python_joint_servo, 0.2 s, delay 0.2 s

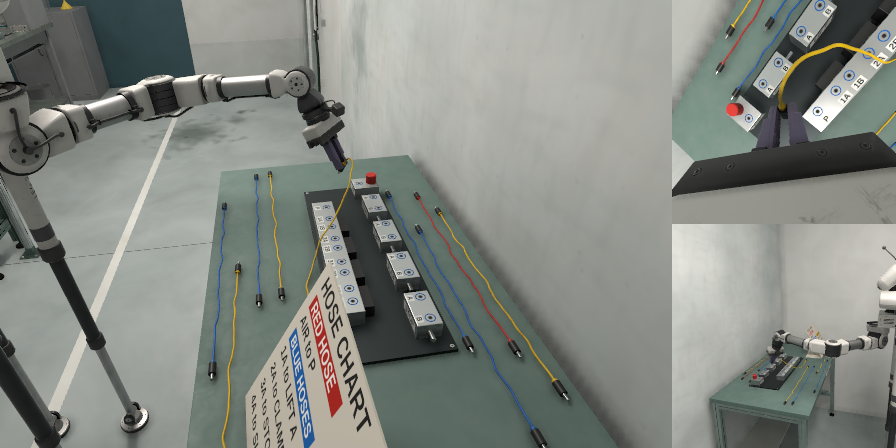R joints -58 90 83 74 87 70 20, 905 178 154, 40 -20 -89, -56 -82 -7, 12. Torso joints 684. Base. Camera 825 -860 648, 5 84 -55, 100 -8 -2
arm.servo_j([-1.010, 1.564, 1.456, 1.290, 1.526, 1.219, 0.348])
arm.gripper.move(0.012)
torso.move(0.684)
base.move(0.000, 0.000, 0.000)

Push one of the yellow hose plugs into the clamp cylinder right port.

arm.servo_j([-0.990, 1.427, 1.456, 1.369, 1.815, 0.806, -0.101])
arm.gripper.move(0.000)
